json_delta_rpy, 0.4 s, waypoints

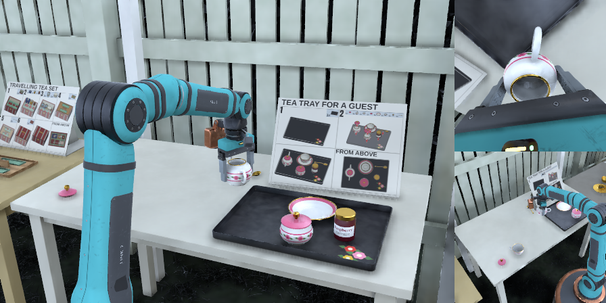R 675 270 86, 0 1 -100, -100 1 0, 94. Camera -222 -854 720, 57 74 -36, 78 -62 -4

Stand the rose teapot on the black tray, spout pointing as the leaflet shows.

{"arm": {"position": {"x": -37.5, "y": -128.5, "z": -9.0}, "rotation": {"roll": -0.4, "pitch": 0.3, "yaw": -37.6}, "grip": 0.80}}
